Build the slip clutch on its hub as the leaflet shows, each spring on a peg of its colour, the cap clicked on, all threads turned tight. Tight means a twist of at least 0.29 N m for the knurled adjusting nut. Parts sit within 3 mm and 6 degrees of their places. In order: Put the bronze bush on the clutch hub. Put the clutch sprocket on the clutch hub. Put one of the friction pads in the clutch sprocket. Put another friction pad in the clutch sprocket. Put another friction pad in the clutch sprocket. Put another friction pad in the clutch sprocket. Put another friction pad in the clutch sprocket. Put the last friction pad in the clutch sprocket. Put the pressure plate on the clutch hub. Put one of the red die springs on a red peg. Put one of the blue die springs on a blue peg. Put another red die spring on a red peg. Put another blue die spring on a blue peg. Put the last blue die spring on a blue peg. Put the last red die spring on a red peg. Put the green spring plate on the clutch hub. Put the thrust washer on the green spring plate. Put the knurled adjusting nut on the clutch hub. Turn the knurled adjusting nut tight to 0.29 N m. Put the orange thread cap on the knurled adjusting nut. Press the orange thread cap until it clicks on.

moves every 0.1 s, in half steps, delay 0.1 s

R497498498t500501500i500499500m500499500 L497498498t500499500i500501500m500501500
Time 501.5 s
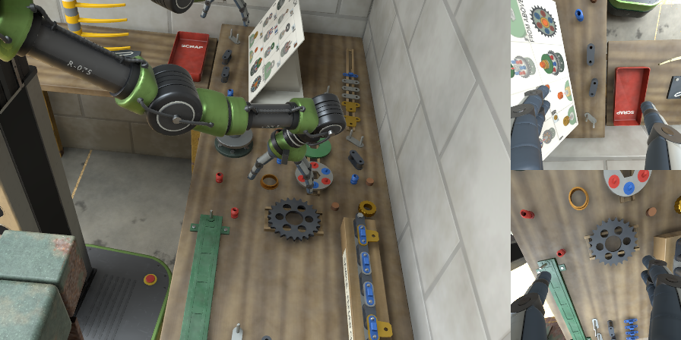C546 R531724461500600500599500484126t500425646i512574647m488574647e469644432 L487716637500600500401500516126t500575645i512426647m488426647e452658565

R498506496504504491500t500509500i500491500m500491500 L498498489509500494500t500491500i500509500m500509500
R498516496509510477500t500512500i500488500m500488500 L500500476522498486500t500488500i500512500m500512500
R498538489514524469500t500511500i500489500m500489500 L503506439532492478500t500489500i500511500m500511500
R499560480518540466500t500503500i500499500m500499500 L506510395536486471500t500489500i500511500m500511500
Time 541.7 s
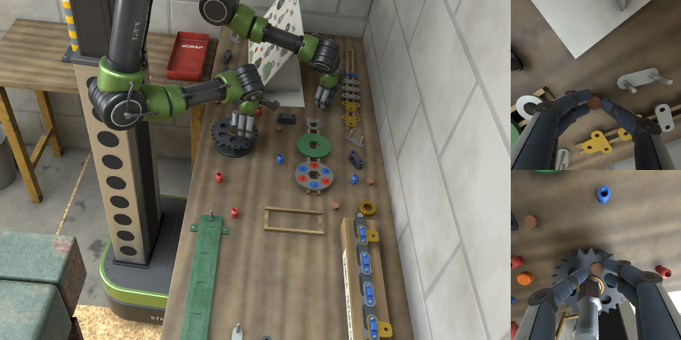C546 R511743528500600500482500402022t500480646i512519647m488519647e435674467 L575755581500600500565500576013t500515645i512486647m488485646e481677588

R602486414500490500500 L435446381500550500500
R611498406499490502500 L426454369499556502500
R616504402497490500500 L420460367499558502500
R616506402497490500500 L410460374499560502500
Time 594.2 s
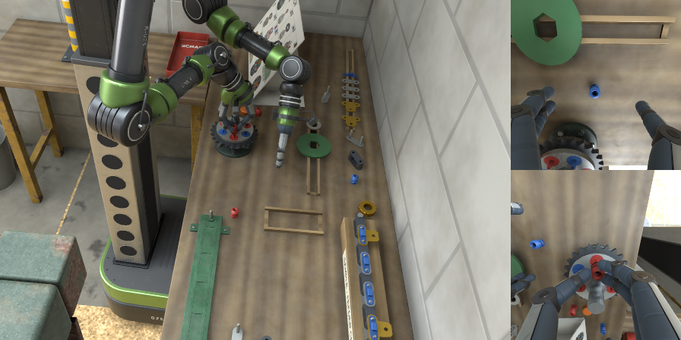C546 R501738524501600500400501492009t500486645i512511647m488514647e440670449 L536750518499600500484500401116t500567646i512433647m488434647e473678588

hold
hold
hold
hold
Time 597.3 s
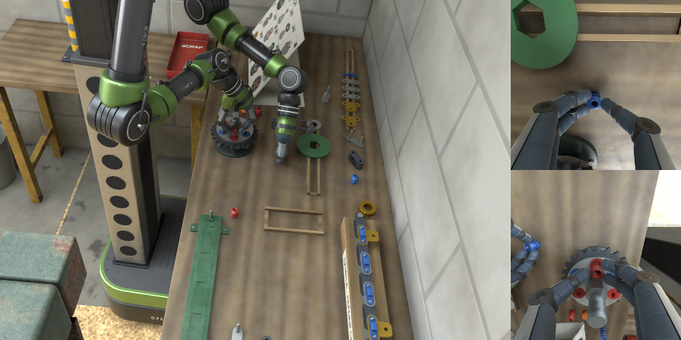C546 R501741524500600500400500492017t500482645i512516647m488517647e440670450 L536758518501600500484500401013t500516646i512486646m488485647e474677587

Lt500494498i500501499m500505498
Lt500493498
R498482499 Lt500495498m500504499
R499460492500504500500 Li500503499m500505499
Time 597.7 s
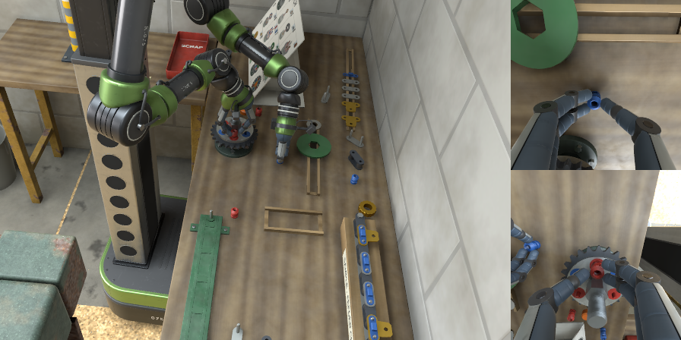C546 R501741524500600500400500492018t500482645i512517647m488517647e440670449 L536758518501600500484500401012t500515645i512486646m488485647e474677587

R501454458500516500500 Lt500495498i500504499m500506498
R503466417500532500500
R503488377500544500500 L497480500500502500500
R504504355498552499500 L492456501500504500500m500506498
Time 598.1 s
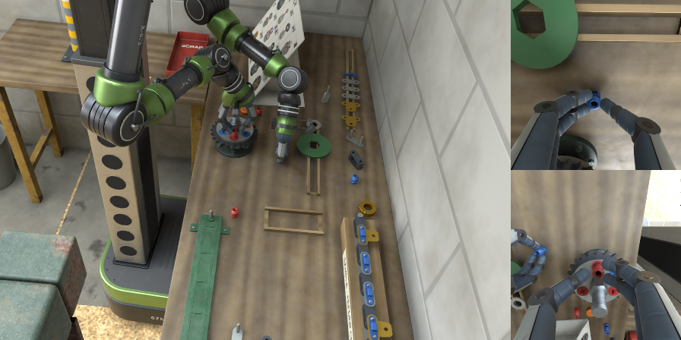C546 R501735516500600501400500502018t500482645i512517647m488517647e432667446 L536758518501600500484500401011t500514645i512487646m488485647e474677587

R503514350498554499500 L472430511500512500500
R504518352498554499500 L446416522500522500500t500494499m500507498
R502518358498552499500 L420412533502532501500t500494498
R502518364497552500500 L408414539502540501500i500505498
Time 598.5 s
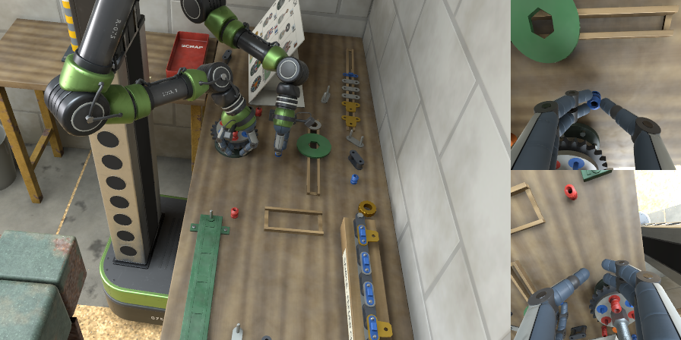C546 R502737492500600501405500531018t500482645i512517647m488517647e412662456 L531748519501600500477500403011t500514645i512487646m488486647e468678592

R504522368497550500500 L400422543502544501500t500492497m500508497
R506534372498548499500 L395434543502546501500t500493497
R507546385498542499500 L403454539502542501500
R505556421498528499500 L431492528502530501500
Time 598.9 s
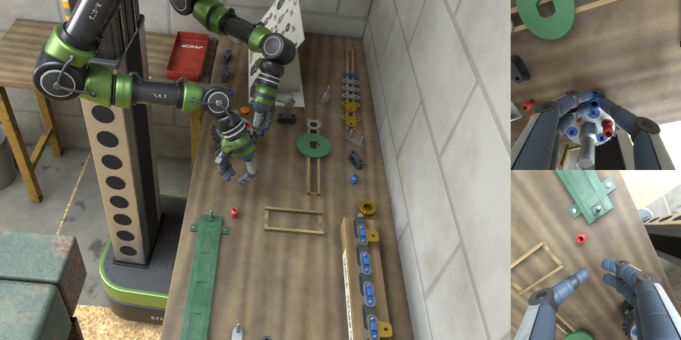C546 R503741471500600501417499556018t500482645i512517647m488517647e407662484 L515735526501600500454501411011t500514645i512487646m488486647e459676601

R503554457 L464522515
R502540481 L486528505500508503500
hold
hold
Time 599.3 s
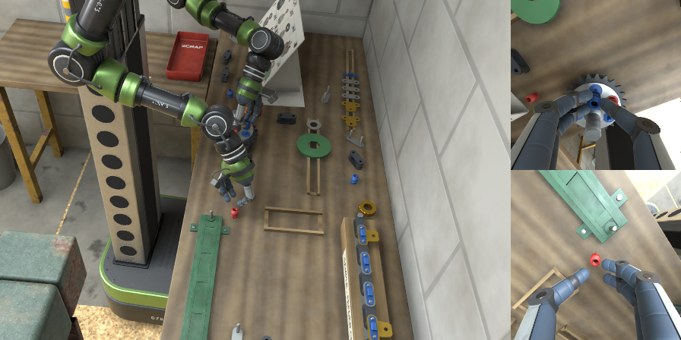C546 R503749464500600500423500563018t500482645i512517647m488517647e410664490 L509737529500600501445501416011t500514645i512487646m488486647e457676603

L500502500
hold
hold
hold
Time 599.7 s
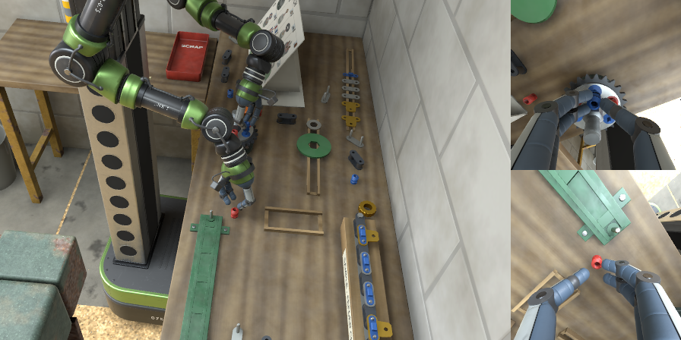C546 R504750463500600500422500563018t500482645i512517647m488517647e411664490 L509738529500600500445500417011t500514645i512487646m488486647e457676603

hold
hold
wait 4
R500518500t500497501i500503500m500503500 L500504500498500499500
R502536501 L500510500
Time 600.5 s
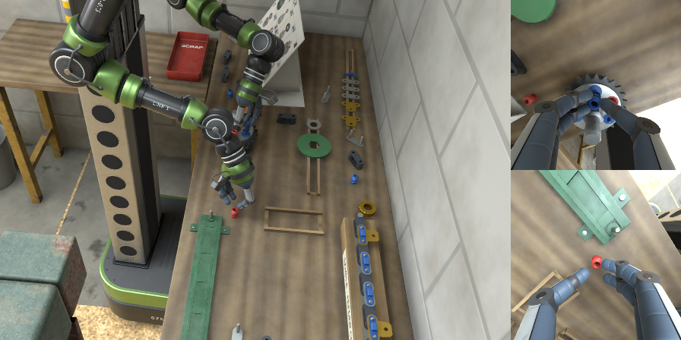C546 R504750463500600500422500563019t500482645i512517647m488518647e411664490 L509738528500600500445500417011t500514645i512487646m488486647e457676603

R502548501t500497500 L500518500
R502546501 L500522500498500499500
R500532500 L500518500
hold
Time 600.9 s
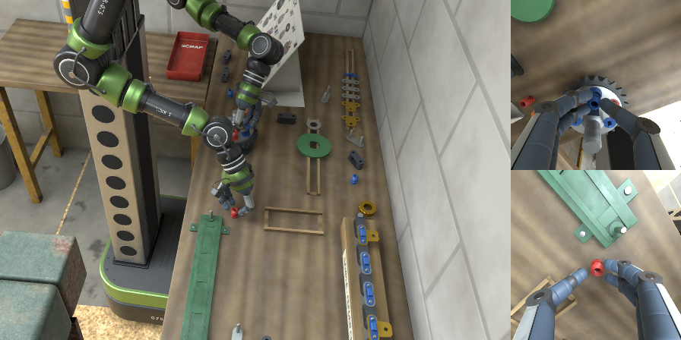C546 R504758463500600500422500563024t500479645i512520647m488520647e413666489 L509741528500600500445500417011t500514645i512487646m488486647e457676603

hold
hold
hold
Rt500505500i500495500m500494500 Lt500497499i500502499m500505498
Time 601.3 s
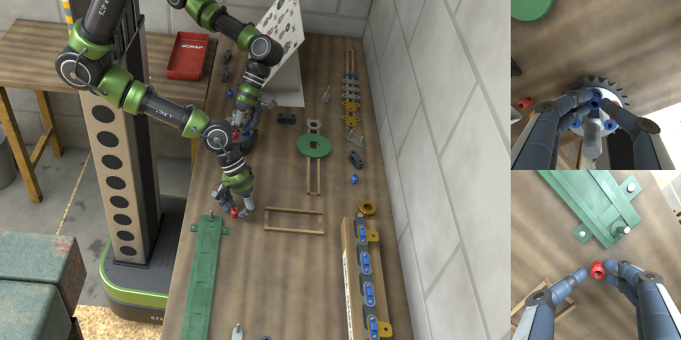C546 R504758463500600500422500563024t500479645i512520647m488520647e414666489 L509741528501600499445500417011t500514645i512487646m488486647e457676603

Lt500499500i500501500m500501500
Ri500495500m500494500 Lt500501500i500498500m500498500
Rt500505500i500495500m500494500 Lt500502500i500497500m500497500
Ri500495500m500494500 Li500498500m500498500
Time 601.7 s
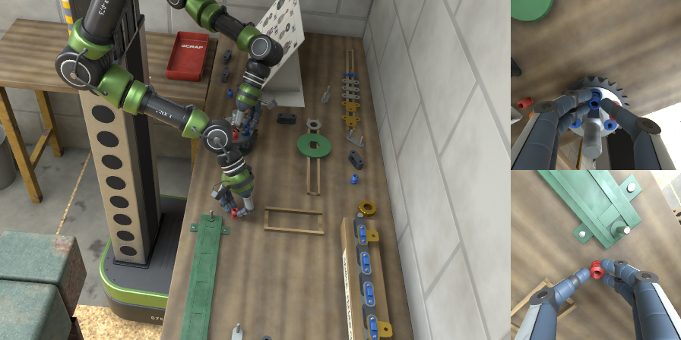C546 R504758463500600500422500563013t500484645i512514647m488514647e413666489 L509741528501600499445500417014t500516645i512485646m488483647e457676603

Rt500499500i500495500m500494499
Rt500502499i500498499m500497498
Rt500506498i500497498m500496498 Lt500501500i500499500
Rt500511496i500495497m500495497
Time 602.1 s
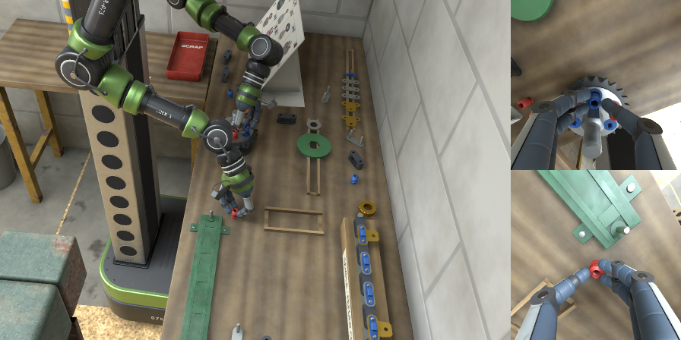C546 R504758463500600500422500563011t500483646i512512647m488511647e413666489 L509741528501600499445500417016t500517645i512484646m488483647e457676603

Lt500501500
R499488502i500494498m500493498 L499486502
R498464506i500493498 L499460502t500501500
R496440529500488500500 L497428510500510500500
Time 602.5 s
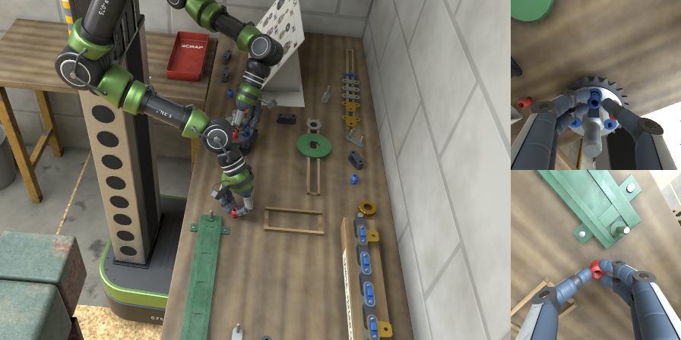C546 R504757463500600500423500563009t500486645i512513647m488512647e413665489 L509739528501600499445500417018t500518645i512483646m488483647e457676604

R491426566500472500500m500493497 L493402530500528500500
R485426599500458500500 L489408552496550495500
R481434618500450500500 L484442568491568488500
R482442624500446500500 L481480578486578482500
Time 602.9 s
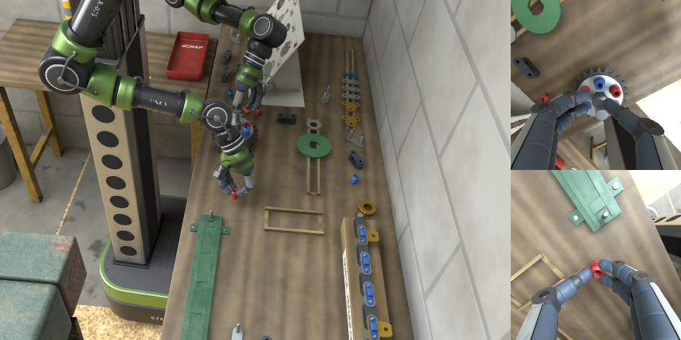C546 R502745476500600499412500548009t500486645i512512647m488512647e406661472 L508726535503600497428500431018t500518645i512483646m488483647e454675605

R479448627500444500500 L480504583483582472500
R481448631502444501500 L479514584479582464500
R481446638502442501500 L478518589484584458500
R480444646502438501500 L476520592492590451500
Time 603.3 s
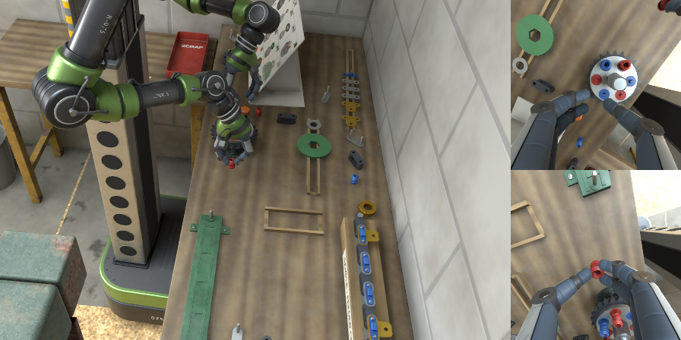C546 R499737497500600499402501518009t500486645i512512647m488512647e418661446 L505727548516597482405510469018t500518645i512483646m488483647e440670610

R478440652502436501500 L475520596506594452500
R476440655502434501500 L474520601521598456500
R476446655500434503500 L476520602537598465500
R476456652500434503500 L476520602548598473500
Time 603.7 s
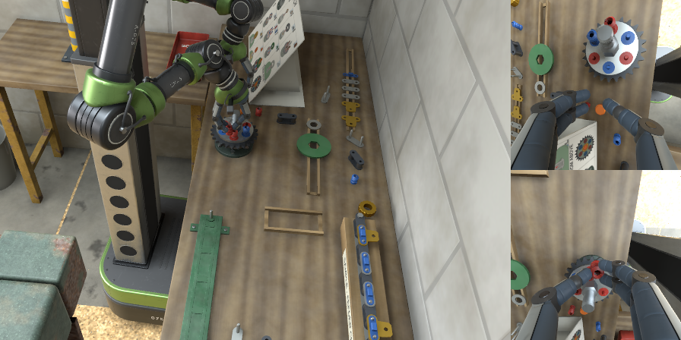C546 R496727521501600499402500482009t500486645i512512647m488512647e438667442 L501730564529593476408534522018t500518645i512483646m488483647e426663615

R481498628502444501500 L478520599554596481500
R485546596502458501500 L481520598557596488500
R491578556502476501500 L483520595556596502500
R496580525 L486520592554596515500
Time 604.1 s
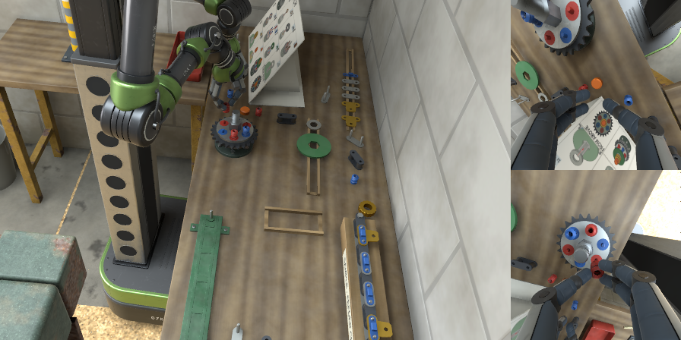C546 R493731539500600499410500457009t500486645i512512647m488512647e447672451 L497734580526596489438526574018t500518645i512483646m488483647e426659624

R498556506 L489540582541588529500
L490566573527580538500
L493582552515556536500
L496582532508534526500
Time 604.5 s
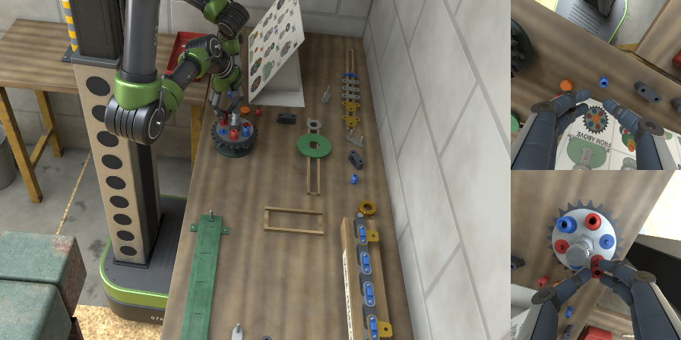C546 R493738540500600500410500455009t500486645i512512647m488512647e448673452 L495742593506600499475503597018t500518645i512483646m488483647e424661616

L500560513502514514500
hold
hold
R500500500
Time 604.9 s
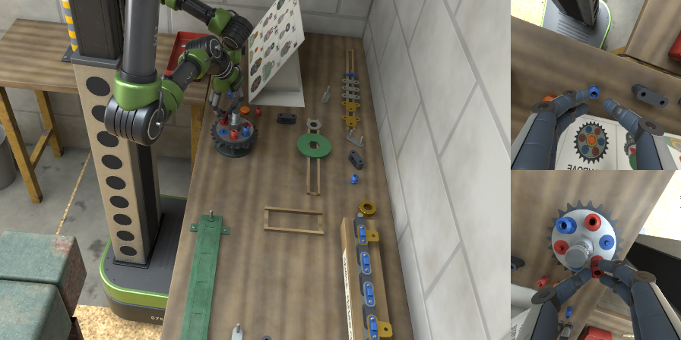C546 R493738540500600500410500456009t500486645i512512647m488512647e448672452 L495750595500600499481500598018t500518645i512483646m488483647e425663611

hold
hold
hold
R498504499 L501518498t500503500i500497500m500497499
R497510498 L502536497503502500500
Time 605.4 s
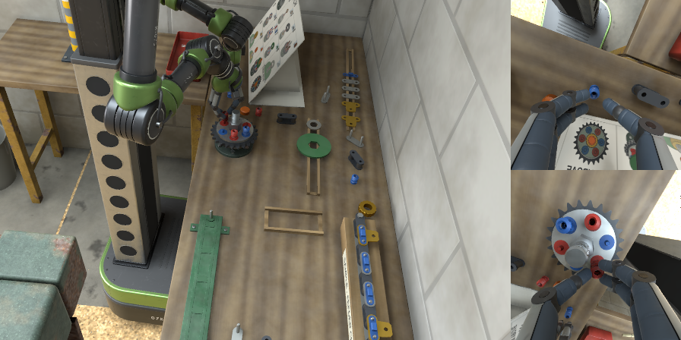C546 R493738540500600500410500456009t500486645i512512647m488512647e448672452 L495750595500600500481500598019t500519645i512483646m488482647e425663611

R497518498 L502548497m500498500
R498520499 L502548497
R498516499 L501532498
L498518499
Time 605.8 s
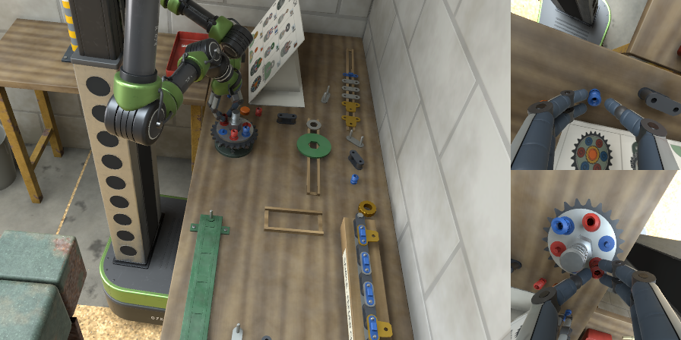C546 R493741540500600500410500456009t500486645i512512647m488512647e448672452 L495758594500600501482499598024t500521645i512481646m488480647e429665611

Rt500507498i500492497
hold
R500500500
hold
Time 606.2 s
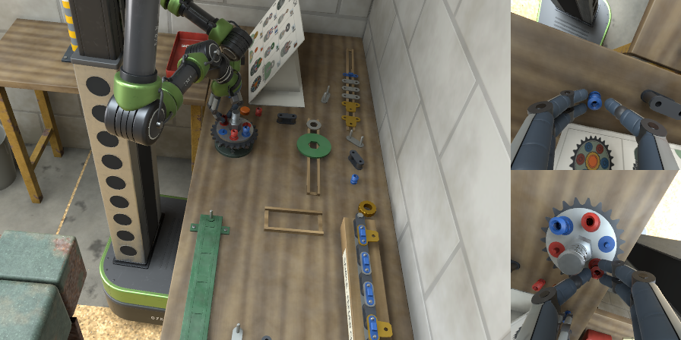C546 R492741540500600500410500456009t500486645i512512647m488511647e448672452 L495759594500600501482499598024t500521645i512481646m488480647e429665611

Rt500504499i500496499m500497499 Lt500496500i500504500m500505499
Rt500500499i500501500m500500501 Lm500505499
Rt500499500i500502500m500502500 Lt500496500i500504500m500505500
Rt500497500i500503500m500503500 Lt500496500i500504500m500504500
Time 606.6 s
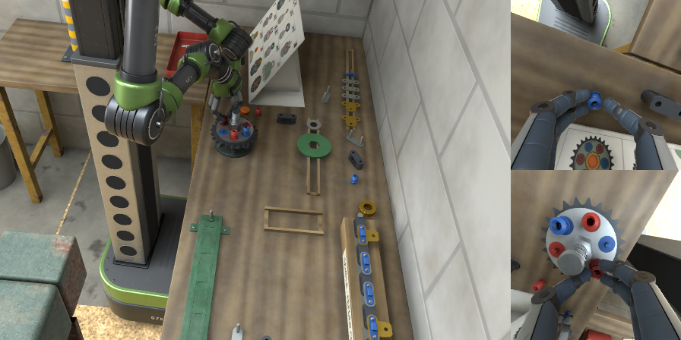C546 R492741540500600500410500456011t500484645i512513647m488513647e448673452 L495759594500600501482499598016t500518645i512484646m488484646e429665611

Rt500497500i500503500m500503499 Lt500496500i500504500m500504500
Lt500496500i500504500m500505500
Rt500499500i500502500m500503500 Lt500501500i500504500m500499500
Li500504500m500499500
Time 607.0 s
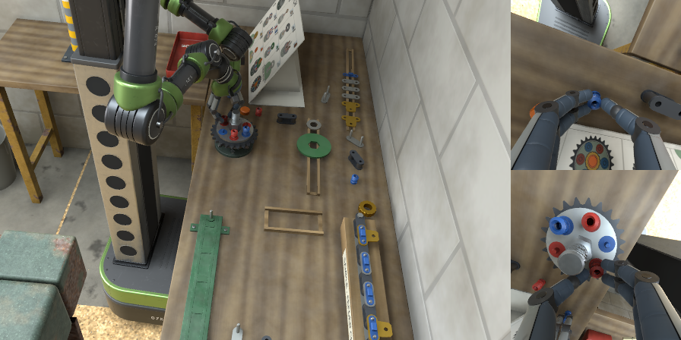C546 R492741540500600500410500456017t500482645i512516647m488516647e448672452 L495759594500600501482499598011t500516646i512488647m488486647e429665611

Lt500496499i500501500m500503499
Rm500501500 Lt500492497i500502498m500506498
R500486500 L500486500500502500500t500494498i500500499m500504499
R500462500 L500462497500504500500i500502499m500504499
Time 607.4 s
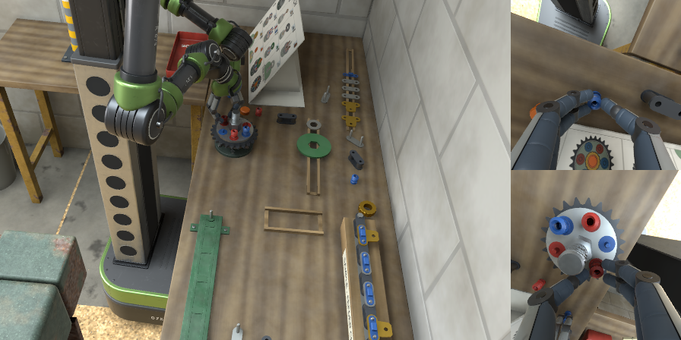C546 R493741540500600500410500456018t500482645i512517647m488517647e448673452 L495758594500600501482499598010t500514645i512488646m488487647e429665611

R511432496500504497500 L502442484500522500500t500495499i500504499m500505499
R530404487500512497500 L506436462500550500500m500506498
R565410474498524499500 L509444442500576500500
R603440460500538500500 L509454429499594502500t500495498
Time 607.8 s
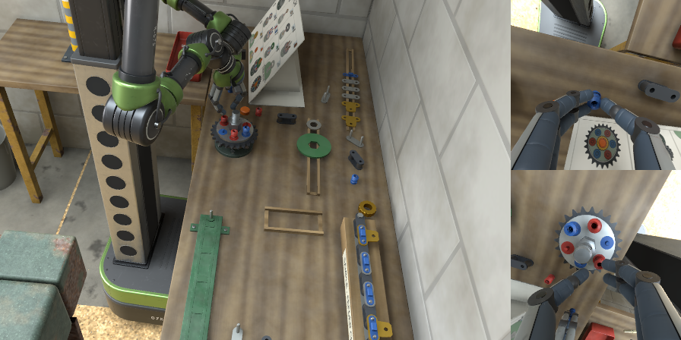C546 R497728538501600500408501460018t500482645i512517647m488517647e446672452 L496749590500600501503499600010t500514645i512488646m488487647e431663621

R630478450500550500500 L509462424499600502500
R646502442500556500500 L511466423499604502500
R650514440500558500500 L509466422499604502500
R654518438498560499500 L509466422500604500500
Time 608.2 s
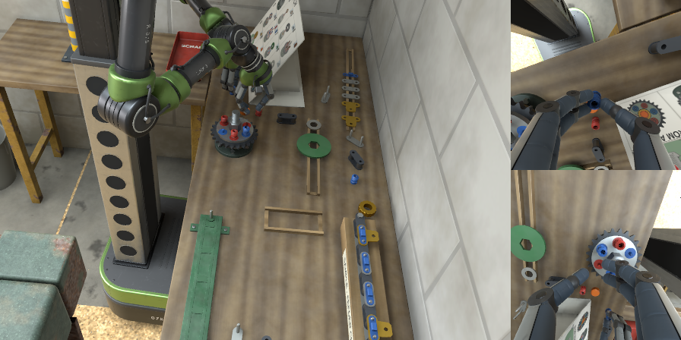C546 R518726530500600500401500488018t500482645i512517647m488517647e443675464 L497743577500600501557500582010t500514645i512488646m488487647e445663633

R654520438498560499500 L507466420498604499500
R654520438500560497500 L509466422498604499500
R653520440500558497500 L510466420497604500500
R653520440500558497500 L509466422499604502500
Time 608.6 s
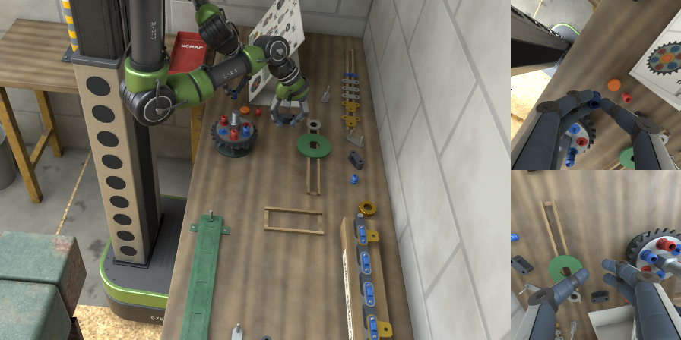C546 R543730520500600501402499521018t500482645i512517647m488517647e453677478 L499738565500600500593500537010t500514645i512488646m488487647e453664637

R653520440498558499500 L509466422498604499500
R653520440498560499500 L509466422498604499500i500504498
R653520440498560499500 L509472422498602499500t500494498i500505498m500507498
R653520440498560499500 L509484424498598499500t500493497m500507497
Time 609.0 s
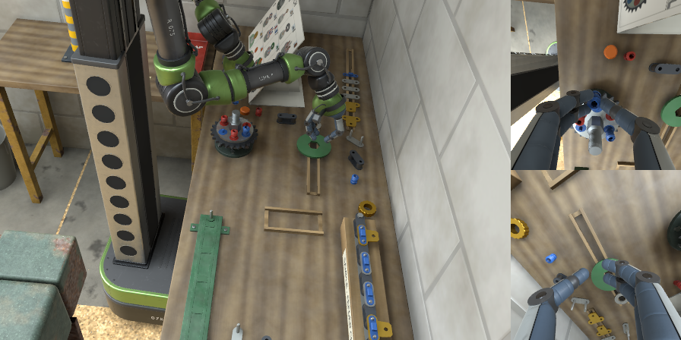C546 R568733511499600501414499552018t500482645i512517647m488517647e473676487 L501733552499600500598501480009t500514645i512488646m488487647e454664635

R641534443500554497500 L509504439498580499500t500492497i500505498
R620558450498546496500 L505530461498552499500m500507497
R585576464497534498500 L502540481498526499500
R547580481498520499500 L496532495t500494498m500506498
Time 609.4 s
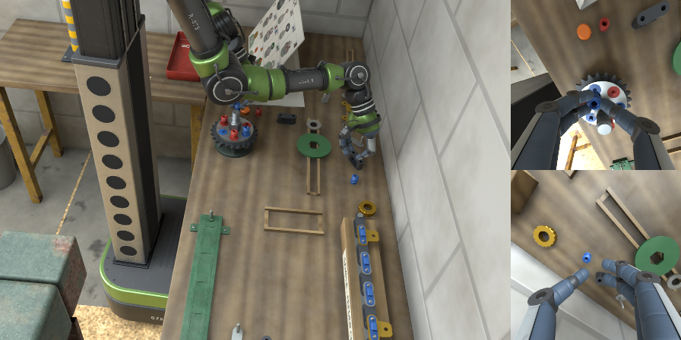C546 R589741502500600500432500573018t500482645i512517647m488517647e495669491 L502735544500600500584500446009t500514645i512488646m488487647e453666631

R520564493 Lt500496499i500504499m500505498
R504538498
Lt500495498
hold
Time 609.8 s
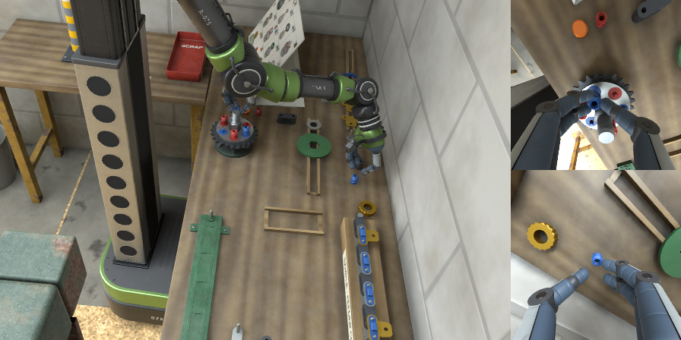C546 R592749501500600500435500576018t500482645i512517647m488517647e501666493 L502737544500600500584500445010t500514645i512488646m488487647e452666631

hold
hold
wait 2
R494518498t500497500i500503500m500503500 L498504499
R492536497 L496510499
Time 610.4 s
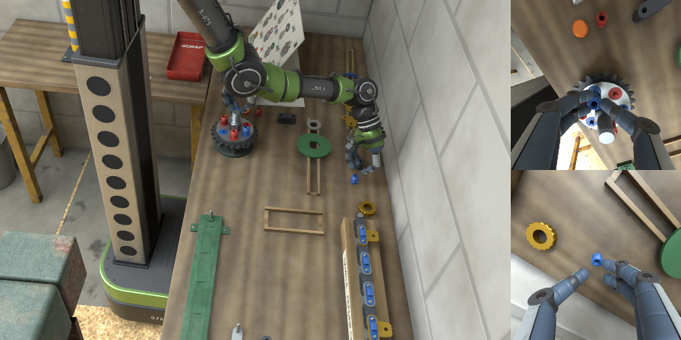C546 R592749502500600500435500576018t500481645i512517647m488517647e501666493 L502738544500600500584500445009t500514645i512488646m488487647e452666631

R494550495t500498500 L496520499
R497548498 L496524499
R497534498 L498520499
hold
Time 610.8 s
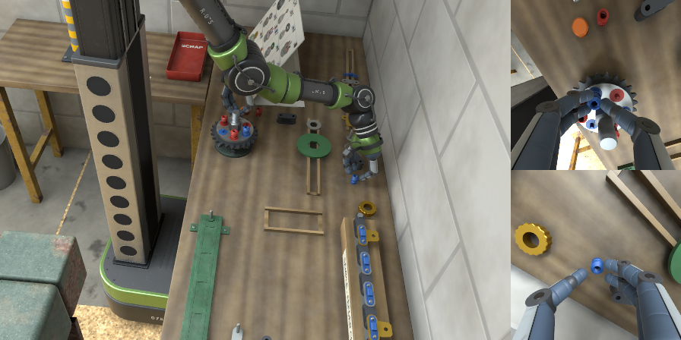C546 R591757501500600500435500576024t500479645i512520647m488520647e504664494 L502741544500600500584500446009t500514645i512488646m488487647e453667631

hold
hold
hold
hold
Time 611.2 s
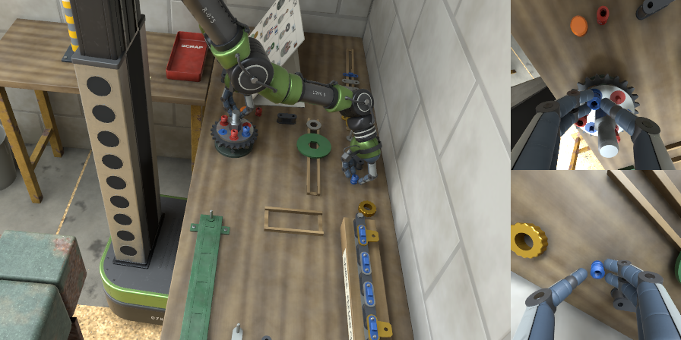C546 R591758501500600500435500576024t500479645i512520647m488520647e505664494 L502742544500600500584500445009t500514645i512488646m488487647e453667631

hold
hold
hold
Rt500505500i500494500m500494500 Lt500498499i500502499m500503499
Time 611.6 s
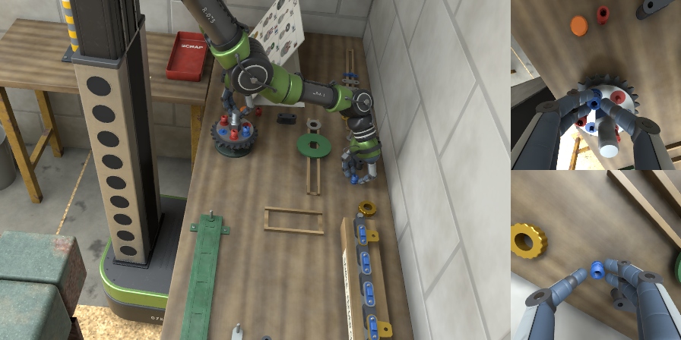C546 R591758501500600500435500576024t500479645i512520647m488520647e505664494 L502742544500600500584500445009t500514645i512488646m488487647e453667631

Lt500500499i500501500m500501500
Rt500505500i500494500 Lt500501500i500498500m500498500
Rt500505500i500494500m500494500 Lt500502500i500497500m500497500
Rt500502500i500494500m500494500 Lt500502500i500497500m500497500
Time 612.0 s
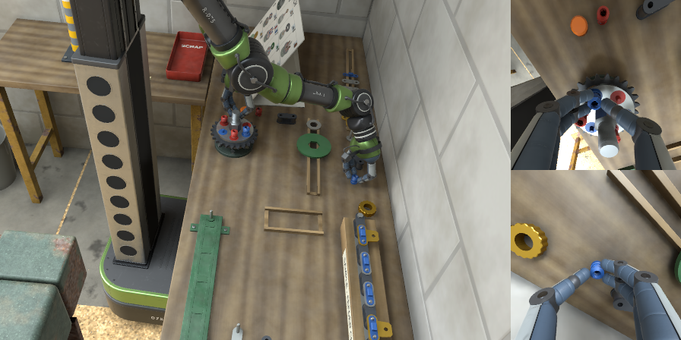C546 R591758501500600500435500576014t500484646i512514647m488515647e505664494 L502742544500600500584500445012t500516645i512487647m488486647e453667631

Ri500498499m500498499 Lt500502500
Rt500504498i500497498m500497498 Lt500501500i500497500
Rt500508496i500495497m500495497 Lm500499500
Rt500510496i500493497m500494497
